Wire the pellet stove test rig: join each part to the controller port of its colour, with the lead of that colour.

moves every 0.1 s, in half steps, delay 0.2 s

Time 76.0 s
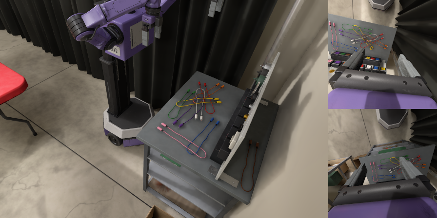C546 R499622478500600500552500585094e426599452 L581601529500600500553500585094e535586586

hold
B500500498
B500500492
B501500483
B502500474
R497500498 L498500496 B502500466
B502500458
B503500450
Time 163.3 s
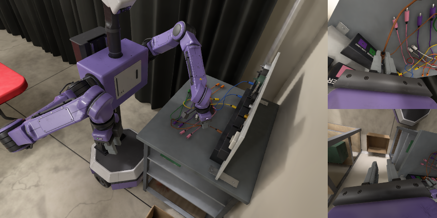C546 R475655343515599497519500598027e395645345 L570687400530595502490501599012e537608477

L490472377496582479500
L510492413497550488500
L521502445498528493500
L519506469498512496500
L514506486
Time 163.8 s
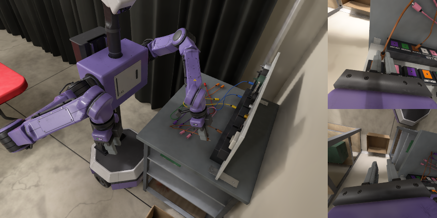C546 R475655343515599497519500598027e395645345 L566679375536591479551500586012e538615469

hold
hold
hold
hold
hold
L517500488
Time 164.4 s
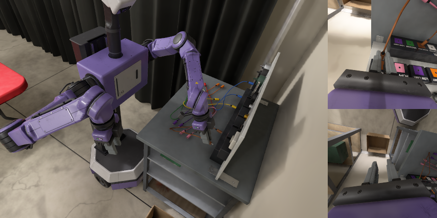C546 R475655343515599497519500598027e395645345 L568680374537590478552500585012e538617468

L533500478500502500500
L544500471
L545500472
L539500477
L533500480498500499500
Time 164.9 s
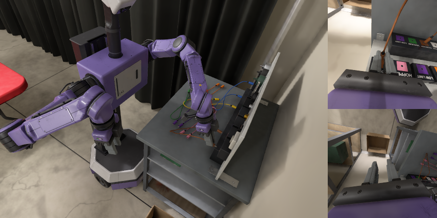C546 R475655343515599497519500598027e395645345 L573680370536591478553500585012e538621464

L528500484497500498500
L532500482
L530504481
L524504486498500496500
hold
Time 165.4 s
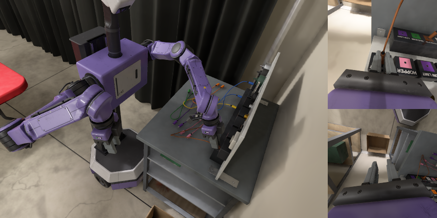C546 R475655344515599497519500598027e395645345 L577680368536591478553500585012e537626461

hold
hold
L508502496497498498500
L499500502498498499500
L496500502
L496500502500500500500
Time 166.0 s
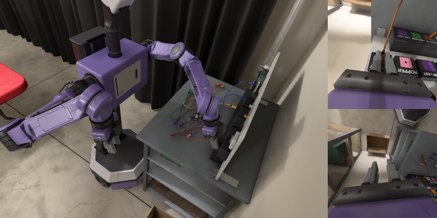C546 R474655344516599497519500598027e395645345 L577680368536591478553499585012e537627460

hold
hold
hold
L496500502500500500515
hold
hold
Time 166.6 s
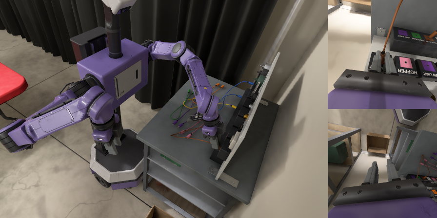C546 R475655343515599497519500598027e396645345 L577680368536590478553500585012e537625461

hold
L498496503
L484480513500502503500e508482519
L464460530502504501500e509458537
L445436561506514505500
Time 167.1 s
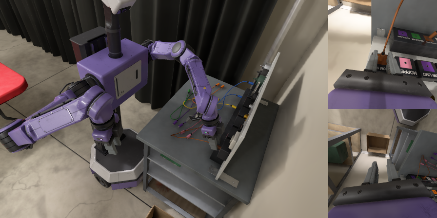C546 R475655343515599497519500598027e395645345 L576680368536590478553500585027e537624462

L434426590512526507496
L445444628519548512500
L466474654522570515500e570460654
L486510670519582515500e589494677
L498536674510584513500e592526690
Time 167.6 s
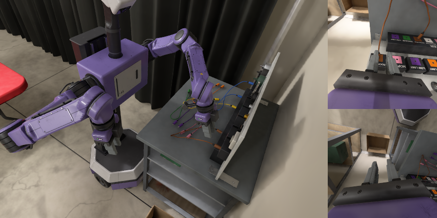C546 R475655343515599497519500598027e396645345 L568670379532592478562498578023e540613474

L503552673500580510500e582552700
L503564671491574508497e566576704
L507572666486570504500e547596705
L512580660485564503500e526612696
L519594650484558500500
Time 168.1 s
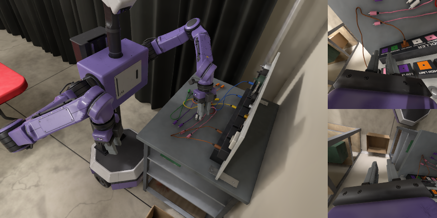C546 R475655343515599497519500598027e395645345 L567675411512595472593499538021e556616510

L523608633484550498500
L519612602487538497500
L514606570492526497500
L507582539497514498500
L505560519
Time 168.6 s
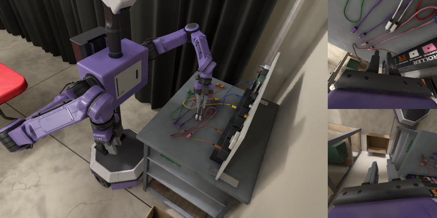C546 R475655343515599497519500598027e395645345 L570692438499591459600501501020e558637543

L504536508
L502520504
hold
hold
L500502500
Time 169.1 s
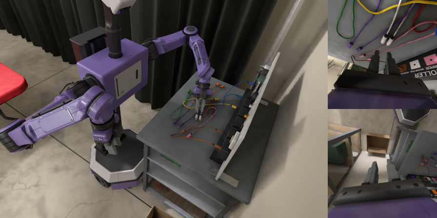C546 R475655343515599497519500598027e395645345 L572704443498591458600500495020e557643548

hold
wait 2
L495510478
L487524454
L481540427498502499500e533494429
L477554416
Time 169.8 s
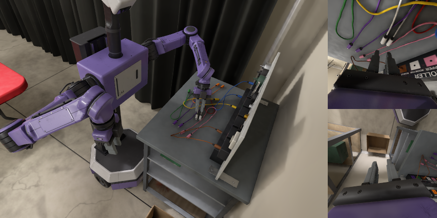C546 R475655343515599497519500598027e396645345 L572704443498591458600500495020e557643547

L480560431
L488560457
L498548493
L505530519
L509514537
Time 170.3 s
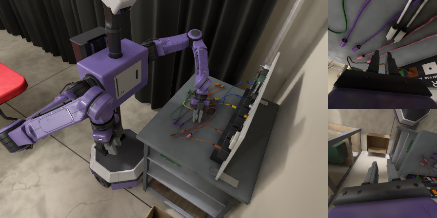C546 R475655343515599497519500598027e396645345 L568714430498591458600500494020e563642534

L511506544
L511502547
L511500547
L511500547
L511502547
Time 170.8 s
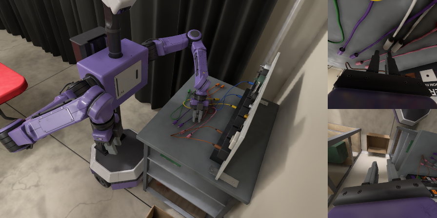C546 R475655343515599497519500598027e396645345 L570718435498590457600500494020e562644539

L509504540
L508504532
L505504519
L503506510
hold
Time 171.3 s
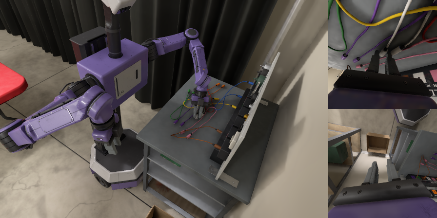C546 R475655343515599497519500598027e395645345 L572718444498590457600499494020e558646547

hold
hold
L502502501500498503480
hold
hold
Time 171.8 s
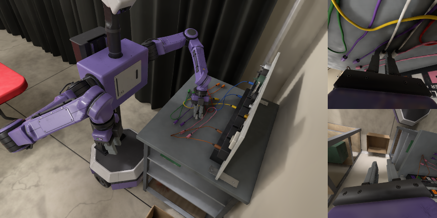C546 R475655343515599497519500598027e396645345 L572718445498590457600500494020e558647548

hold
hold
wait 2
L500478500
L500452500e495494506
L501418498e491486511
